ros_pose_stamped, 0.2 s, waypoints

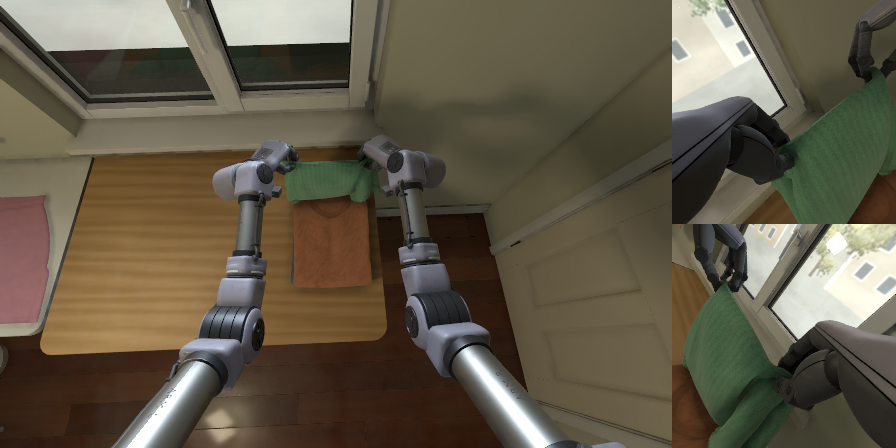R 678 -105 324, 25 19 -95, 77 56 31, 1, tips 17 44 122, 22 60 126, 5 60 126, -12 58 120, -29 53 109. L 679 107 325, 24 -28 -93, -88 35 -33, 1, tips 16 -44 123, 22 -60 126, 5 -60 127, -12 -57 120, -29 -51 109. Base. Camera 216 -2 1045, 36 -1 -93, -4 -100 0
right_pose: {position: {x: 0.6783, y: -0.1049, z: 0.3236}, orientation: {x: 0.446, y: 0.881, z: 0.142, w: 0.072}}
right_gripper: {position: 0.0005}
right_thumb: {thumb_x: 0.0169, thumb_y: 0.0443, thumb_z: 0.1216}
right_index: {index_x: 0.0216, index_y: 0.0599, index_z: 0.1263}
right_middle: {middle_x: 0.0050, middle_y: 0.0598, middle_z: 0.1256}
right_ring: {ring_x: -0.0118, ring_y: 0.0581, ring_z: 0.1203}
right_little: {little_x: -0.0293, little_y: 0.0529, little_z: 0.1093}
left_pose: {position: {x: 0.6794, y: 0.1070, z: 0.3248}, orientation: {x: -0.540, y: 0.820, z: -0.187, w: 0.024}}
left_gripper: {position: 0.0012}
left_thumb: {thumb_x: 0.0160, thumb_y: -0.0438, thumb_z: 0.1227}
left_index: {index_x: 0.0216, index_y: -0.0599, index_z: 0.1265}
left_middle: {middle_x: 0.0050, middle_y: -0.0600, middle_z: 0.1265}
left_ring: {ring_x: -0.0116, ring_y: -0.0567, ring_z: 0.1203}
left_little: {little_x: -0.0290, little_y: -0.0513, little_z: 0.1089}
base: {forward: 0.0000, left: 0.0000, turn_left: 0.000}

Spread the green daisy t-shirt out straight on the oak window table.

right_pose: {position: {x: 0.6624, y: -0.1033, z: 0.3186}, orientation: {x: 0.447, y: 0.880, z: 0.143, w: 0.073}}
right_gripper: {position: 0.0000}
right_thumb: {thumb_x: 0.0194, thumb_y: 0.0694, thumb_z: 0.1083}
right_index: {index_x: 0.0195, index_y: 0.0378, index_z: 0.1171}
right_middle: {middle_x: 0.0050, middle_y: 0.0495, middle_z: 0.1213}
right_ring: {ring_x: -0.0119, ring_y: 0.0569, ring_z: 0.1198}
right_little: {little_x: -0.0295, little_y: 0.0528, little_z: 0.1093}
left_pose: {position: {x: 0.6626, y: 0.1086, z: 0.3198}, orientation: {x: -0.539, y: 0.820, z: -0.189, w: 0.027}}
left_gripper: {position: 0.0000}
left_thumb: {thumb_x: 0.0199, thumb_y: -0.0720, thumb_z: 0.1076}
left_index: {index_x: 0.0195, index_y: -0.0377, index_z: 0.1171}
left_middle: {middle_x: 0.0050, middle_y: -0.0466, middle_z: 0.1201}
left_ring: {ring_x: -0.0118, ring_y: -0.0553, ring_z: 0.1198}
left_little: {little_x: -0.0291, little_y: -0.0512, little_z: 0.1089}
base: {forward: -0.0001, left: 0.0001, turn_left: 0.000}
